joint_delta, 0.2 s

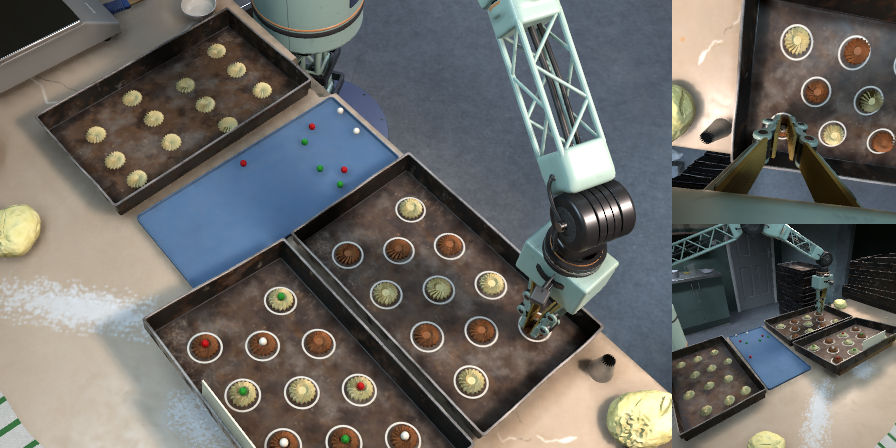R joints 50 68 54 0 59 71, 701 -798 913, 0 0 -100, -86 51 0, 13. Torso joints 222. Base. Camera 534 -1454 2111, -16 52 -84, 95 31 1

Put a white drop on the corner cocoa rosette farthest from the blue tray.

R500500502500498502499 B500500500
